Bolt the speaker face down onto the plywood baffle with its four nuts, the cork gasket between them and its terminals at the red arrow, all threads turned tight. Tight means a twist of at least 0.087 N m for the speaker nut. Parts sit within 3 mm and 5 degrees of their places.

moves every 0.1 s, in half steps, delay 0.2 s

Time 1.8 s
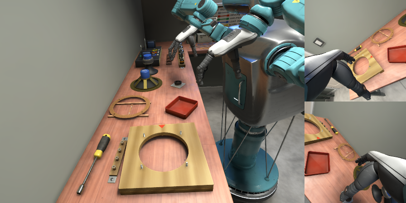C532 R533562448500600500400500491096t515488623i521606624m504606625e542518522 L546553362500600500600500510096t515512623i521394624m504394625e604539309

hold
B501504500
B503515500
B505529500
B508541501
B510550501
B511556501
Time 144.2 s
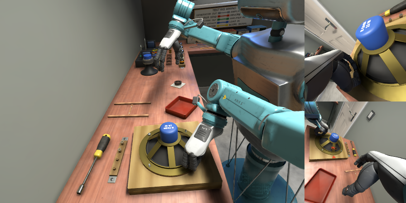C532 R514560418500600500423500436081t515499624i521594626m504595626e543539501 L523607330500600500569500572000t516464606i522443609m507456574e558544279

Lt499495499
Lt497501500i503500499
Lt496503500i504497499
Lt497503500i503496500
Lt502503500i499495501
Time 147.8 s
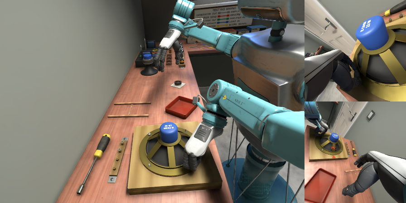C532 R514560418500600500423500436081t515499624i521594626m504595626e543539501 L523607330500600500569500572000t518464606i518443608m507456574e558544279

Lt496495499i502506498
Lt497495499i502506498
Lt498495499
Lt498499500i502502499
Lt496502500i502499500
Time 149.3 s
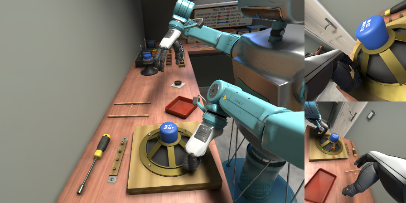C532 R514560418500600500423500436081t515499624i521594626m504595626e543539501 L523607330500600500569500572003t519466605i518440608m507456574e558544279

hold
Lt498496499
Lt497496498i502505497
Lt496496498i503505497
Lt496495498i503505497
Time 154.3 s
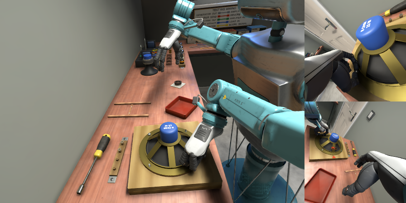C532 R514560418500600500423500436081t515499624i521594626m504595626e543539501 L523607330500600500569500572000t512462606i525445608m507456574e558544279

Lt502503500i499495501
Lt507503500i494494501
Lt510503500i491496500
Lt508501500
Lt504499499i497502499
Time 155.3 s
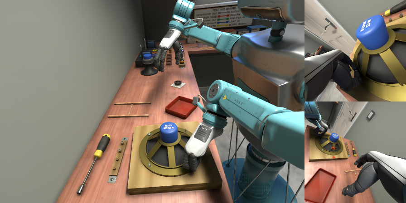C532 R514560418500600500423500436081t515499624i521594626m504595626e543539501 L523607329500600500569500572000t519465606i519443608m507456574e558544279

Lt497496499i502505498
Li503505498
Lt496495498
Li503506497
Lt498495498
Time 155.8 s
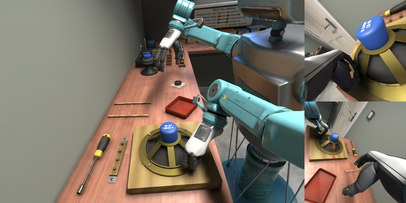C532 R514560418500600500423500436081t515499624i521594626m504595626e543539501 L523607330500600500569500572000t516464606i521443609m507456574e558544279

Lt499495499
Lt497500500i502501500
Lt495503500i503498500
Li503497500
Lt500503500i500495500
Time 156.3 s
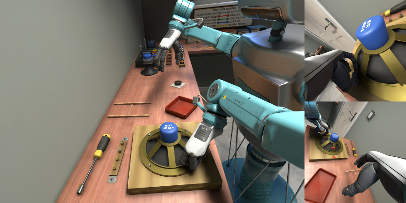C532 R514560418500600500423500436081t515499624i521594626m504595626e543539501 L523607329500600500569500572000t511462606i526445608m507456574e558544279

Lt505503500i496495501
Lt509503500i492495501
Lt509502500i492497500
Lt506500500i495501500
Lt503497499i499505499
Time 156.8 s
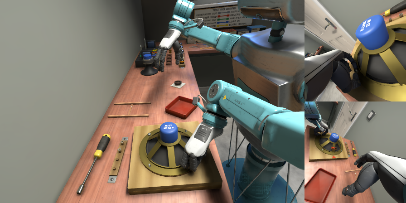C532 R514560418500600500423500436081t515499624i521594626m504595626e543539501 L523607330500600500569500572005t515467606i521439608m507456574e558544278

Lt501495499i501507499
Lt499495499i501507498
hold
Lt498496499
Lt498496499i502504498
Lt497496499i503505498
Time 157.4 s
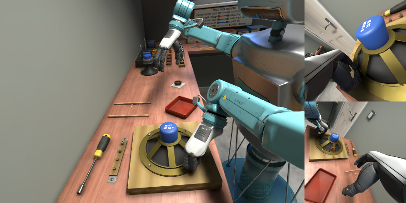C532 R514560418500600500423500436081t515499624i521594626m504595626e543539501 L523607330500600500569500572000t518464606i518443608m507456574e558544278

Lt496496499i503505498
Lt497495499i503506498
Lt497495499
Li501506498
Lt497499500i501501500
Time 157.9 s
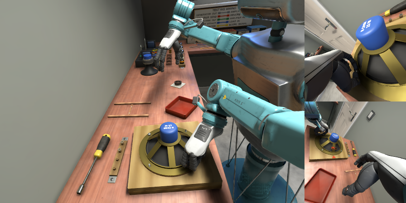C532 R514560418500600500423500436081t515499624i521594626m504595626e543539501 L523607330500600500569500572000t513463606i523444608m507456574e558544279

Lt496502500i502499500
Lt496503500i504497500
Lt498503500i502496500
Lt503503499i498495500
Lt508503499i494495500
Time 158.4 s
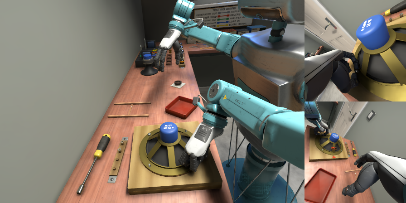C532 R514560417500600500423500436081t515499624i521594626m504595626e543539501 L523607329500600500569500572000t508464606i527444608m507456574e558544278

Lt510503500i491496500
Lt507501500i494499500
Lt503498500i497503500
Lt501495499i500506499
Lt500494499i501507499
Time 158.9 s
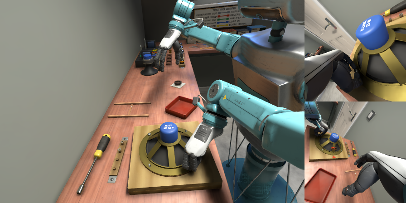C532 R514560418500600500423500436081t515499624i521594626m504595626e543539501 L523607330500600500569500572005t518467606i518439608m507456574e558544279

Lt499496499
hold
L500502500t498497499i502505498
Lt497496499
Lt497496499i503505498
Lt497495499
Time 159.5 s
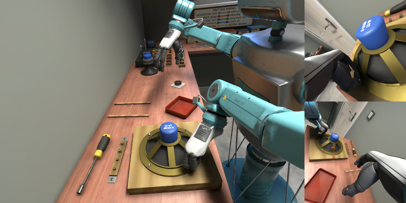C532 R514560418500600500423500436081t515499624i521594626m504595626e543539501 L523607330500600500569500572000t518464606i519443608m507456574e558544278

Lt497495499i502506498
Lt498495499
Li501506498
Lt497500500i502500499
Lt496503500i504497500
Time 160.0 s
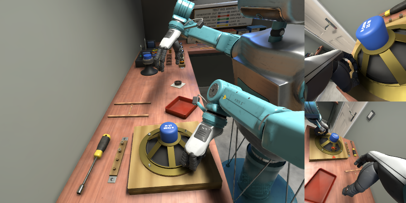C532 R514560418500600500423500436081t515499624i521594626m504595626e543539501 L523607330500600500569500572000t512463606i524445609m507456574e558544279

Li503496500
Lt501503500i500495501
Lt506503500i495495501
Lt509503499i492495500
Lt508502500i493498500
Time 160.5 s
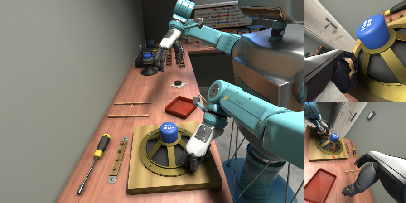C532 R514560417500600500423500436081t515499624i521594626m504595626e543539501 L523607329500600500569500572001t509465606i527443608m507456574e558544278

Lt505499500i496501500
Lt502497499i499505499
Lt501494499i501507499
Lt499495499i501506499
hold
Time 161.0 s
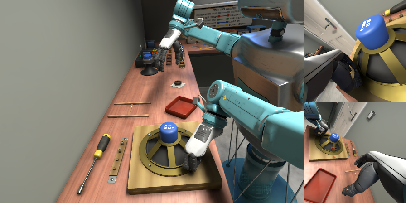C532 R514560418500600500423500436081t515499624i521594626m504595626e543539501 L523607330500600500569500572003t519466606i518440608m507456574e558544279

Lt498496499i501504498
Lt498496499i502505498
Lt497496499
Lt496496499i502505498
Lt496495498i502506497
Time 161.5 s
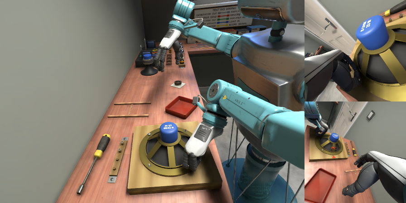C532 R514560418500600500423500436081t515499624i521594626m504595626e543539501 L523607330500600500569500572000t518464606i519443609m507456574e558544279

Lt497495498i502506497
hold
Lt497499500i502501500
Lt496502500i504499500
Lt496503500i504497500
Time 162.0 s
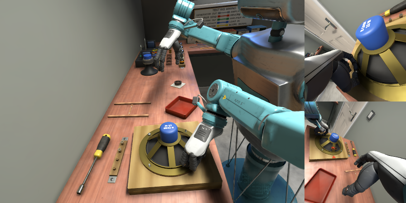C532 R514560418500600500423500436081t515499624i521594626m504595626e543539501 L523607330500600500569500572000t512463606i524445608m507456574e558544279

Lt499503500i501496500
Lt504503500i497495500
Lt509503500i493495501
Lt510502500i492497500
Li494500500
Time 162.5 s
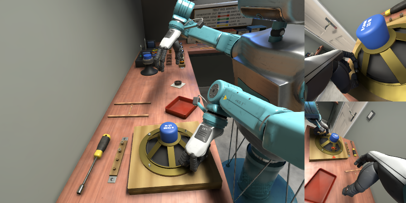C532 R514560418500600500423500436081t515499624i521594626m504595626e543539501 L523607329500600500569500572002t510465606i526442608m507456574e558544278

Lt503498499i498504499
Lt500495499i500507499
Lt500494499i501507499
Lt499496499
Lt498496499
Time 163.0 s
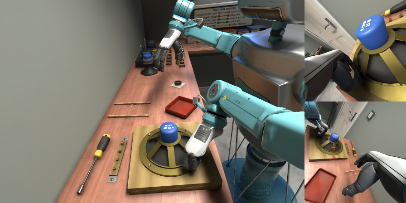C532 R514560418500600500423500436081t515499624i521594626m504595626e543539501 L523607330500600500569500572001t519465605i518442607m507456574e558544279

Li502504498
Lt497496499i503505498
Lt496496499i503505498
Lt496495499i502506498
Li502506498
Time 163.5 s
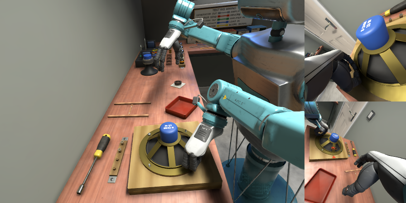C532 R514560418500600500423500436081t515499624i521594626m504595626e543539501 L523607329500600500569500572000t516464606i521443609m507456574e558544278

Lt498495498
Lt499495498
Lt497501499i502499499
Lt496503500i504497500
Lt497503500i503496500
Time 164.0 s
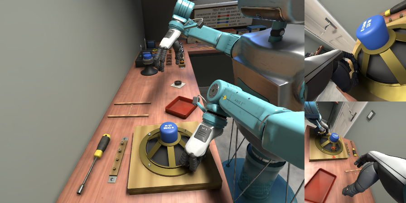C532 R514560418500600500423500436081t515499624i521594626m504595626e543539501 L523607329500600500569500572000t511462606i525445608m507456574e558544278

Lt502503500i499495500
Lt507503500i494495501
Lt510503500i491496501
Lt508501500i493499500
Lt504499499i497502499
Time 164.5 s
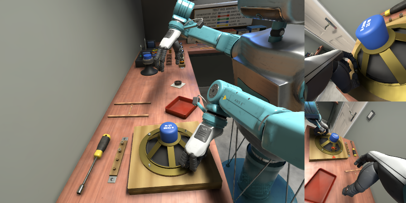C532 R514560418500600500423500436081t515499624i521594626m504595626e543539501 L523607330500600500569500572004t513466606i523440608m507456574e558544278

Lt501496499i500505499
Lt500495499i501507499
Lt499495499i501506499
hold
Lt498496499
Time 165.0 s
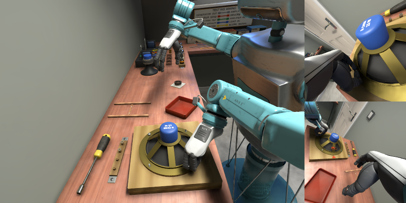C532 R514560418500600500423500436081t515499624i521594626m504595626e543539501 L523607330500600500569500572000t519465606i519443608m507456574e558544279

Lt497496499i502505498
Lt497496499i503505498
Lt496495498i503505498
Li502505498
Lt498495499i502505498
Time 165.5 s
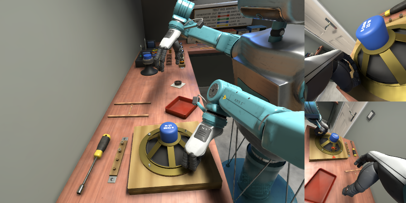C532 R514560418500600500423500436081t515499624i521594626m504595626e543539501 L523607330500600500569500572000t515464606i521444608m507456574e558544279

Li501505498
Lt497500500i502501500
Lt495503500i503498500
Li503497500
Lt500503500i501495500
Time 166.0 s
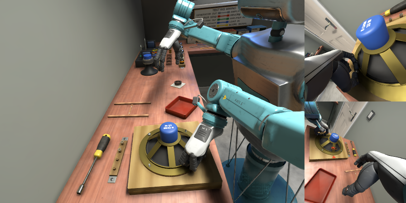C532 R514560418500600500423500436081t515499624i521594626m504595626e543539501 L523607329500600500569500572000t511462606i525445608m507456574e558544278

Lt505503500i496494501
Lt509503500i492495501
Lt509502499i492497500
Lt506500499i495501499
Lt503497499i499505499
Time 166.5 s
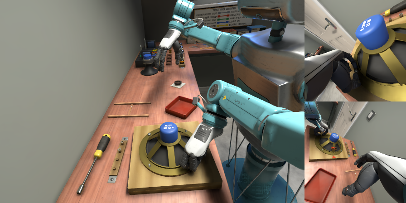C532 R514560418500600500423500436081t515499624i521594626m504595626e543539501 L523607330500600500569500572005t515467606i521439608m507456574e558544279

Lt501495499i501507499
Lt499495500i501507499
hold
Lt498496499
Lt498496499i502504498
